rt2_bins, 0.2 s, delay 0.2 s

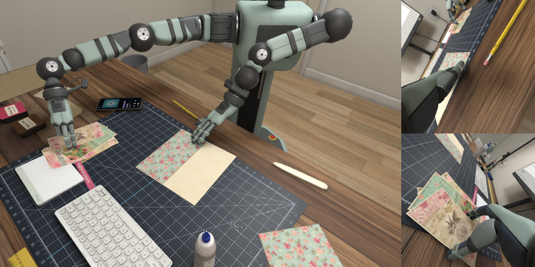R 468 -683 13, 10 -8 -99, 91 41 6, 78, tips 11 -6 105, 20 84 106, 5 85 106, -8 34 51. L 438 -236 -7, 4 4 -100, -51 86 2, 25, tips 46 -88 62, 22 -121 81, 4 -130 85, -15 -122 81. Camera 1048 -322 536, -75 4 -66, 4 100 2

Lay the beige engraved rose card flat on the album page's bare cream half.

0 128 128 133 128 128 128 82 128 128 128 128 127 128 128 127 128 128 128 127 128 128 128 128 128 128 179 128 128 128 128 128 128 128 128 128 128 128 128
